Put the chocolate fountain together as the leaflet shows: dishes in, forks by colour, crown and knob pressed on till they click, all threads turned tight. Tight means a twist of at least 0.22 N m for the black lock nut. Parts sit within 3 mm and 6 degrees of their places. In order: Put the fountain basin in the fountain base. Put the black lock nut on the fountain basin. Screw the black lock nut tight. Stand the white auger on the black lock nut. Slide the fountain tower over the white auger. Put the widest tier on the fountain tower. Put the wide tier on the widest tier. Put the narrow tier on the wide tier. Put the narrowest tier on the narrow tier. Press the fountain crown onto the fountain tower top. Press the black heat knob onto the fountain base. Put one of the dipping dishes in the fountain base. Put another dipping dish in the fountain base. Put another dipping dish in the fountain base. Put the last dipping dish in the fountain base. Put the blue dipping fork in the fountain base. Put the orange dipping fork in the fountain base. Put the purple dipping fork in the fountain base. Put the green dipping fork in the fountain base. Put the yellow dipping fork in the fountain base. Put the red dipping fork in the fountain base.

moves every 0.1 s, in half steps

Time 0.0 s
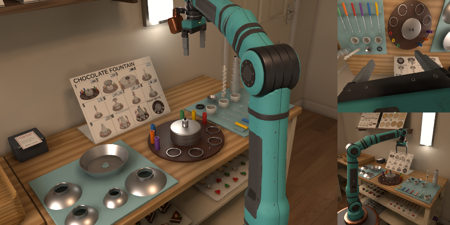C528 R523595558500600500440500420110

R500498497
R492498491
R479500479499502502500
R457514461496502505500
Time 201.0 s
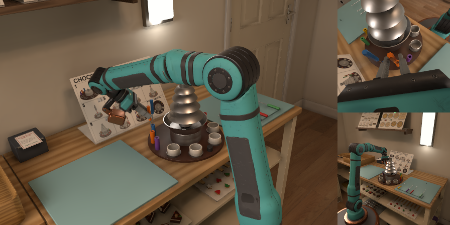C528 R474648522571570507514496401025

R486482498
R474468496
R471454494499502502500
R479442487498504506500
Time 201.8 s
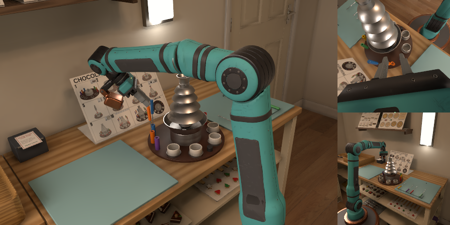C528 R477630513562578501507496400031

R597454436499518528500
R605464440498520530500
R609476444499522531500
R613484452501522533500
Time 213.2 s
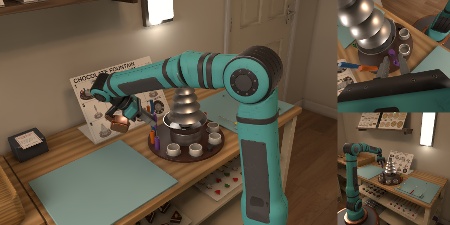C528 R479647506569571512514504401025

R471460494
R471448491500502503500
R489432491501504508500
R519414487500508513500
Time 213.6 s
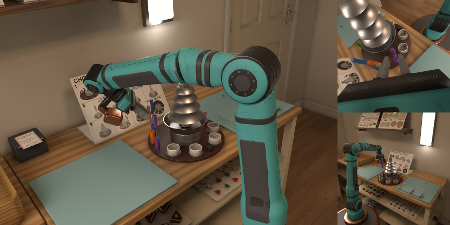C528 R475638505567573511512504401025

R550404485500512518506
R574406485499514523500
R593418488499514526500
R606432494499516526500
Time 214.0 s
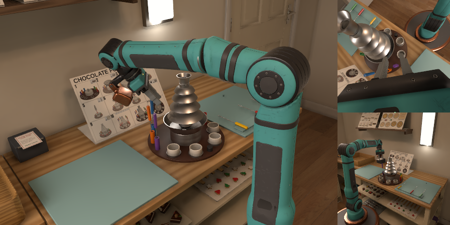C528 R488622502557582505503504400031

R612446499501516527500
R617460506499518528500
R619470513501518530500
R621480520502518531500
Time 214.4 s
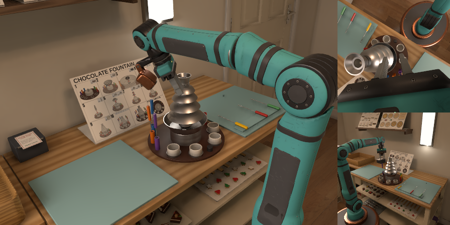C528 R509615504541591499491503400031

R619488524505518531500
R615496529507518532500
R612504533507518532500
R608510538507518532500
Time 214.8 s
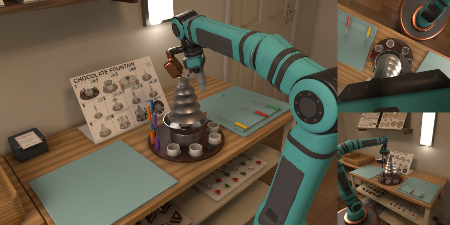C528 R530615509522598498479503402031

R607516542508518531500
R603520546509518529500
R600524550511520530500
R599530554511520530500
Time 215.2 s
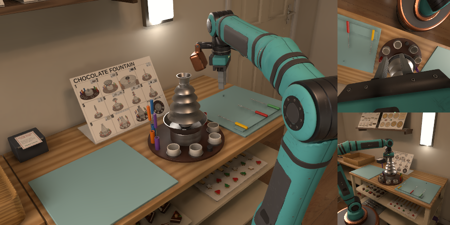C528 R546618517504600501468503405031

R599534557512520532500
R599540562515520532500
R598542567515520532500
R596548570515520532500
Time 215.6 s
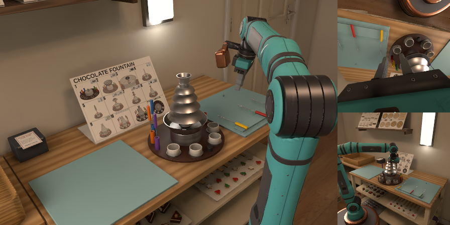C528 R563625527484598510456502410031

R594550571516520530500
R593552576519520530500
R591554576519520530500
R588558579519518527500
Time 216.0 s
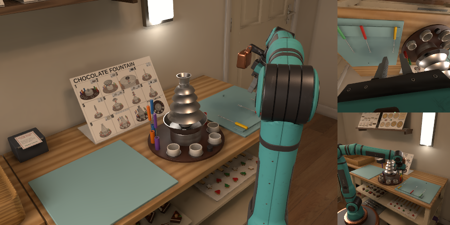C528 R582635542465591524444501417031

R585560579519518527500
R584562580520518525500
R581564581520518525500
R577568582520518523500
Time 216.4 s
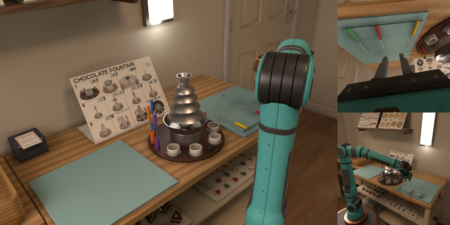C528 R597646557455580539435500424031

R576568584519516521500
R573570584520516520500
R570572584518514519500
R565572580517514517500
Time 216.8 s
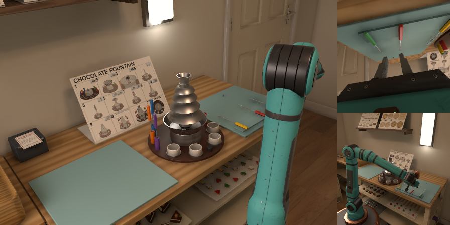C528 R610659572450569551428500430031

R559570575515512513500
R545560561512510510500
R531546543509506508500
R516528524506504505500
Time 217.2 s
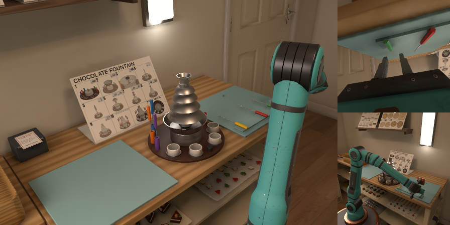C528 R617668582448563558425499434031

R506512511
hold
hold
hold
R500508497
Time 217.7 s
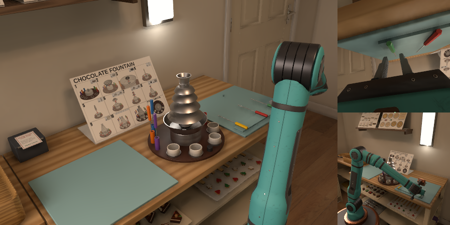C528 R618670584448561560424499435031

R500520497
R500526497
R501524498501500498500
R501516498
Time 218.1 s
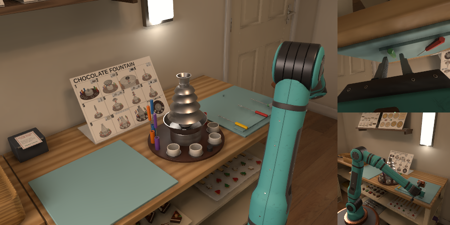C528 R618675584448561560424500435031

R500510497
R500504497
hold
hold
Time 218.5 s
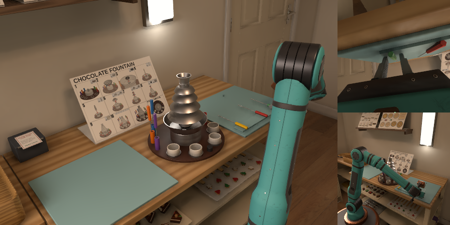C528 R618676584449561560424500435031

R500498497500500500475
hold
hold
hold
R501484498
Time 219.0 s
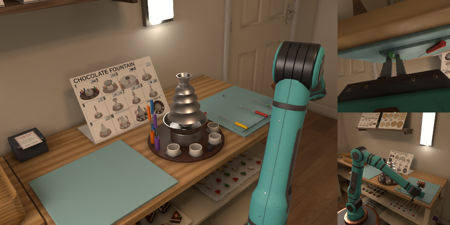C528 R618676584449562560424500435013

R501464498498502499500
R494434498494508495500
R481408494486516488500
R463396491478524483500
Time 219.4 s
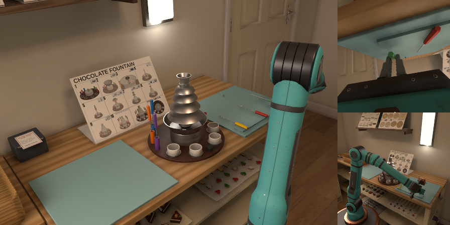C528 R617667584453565559422500438013

R447404488474528481500
R435418486472530481500
R428432485470530482500
R427442484469530484500
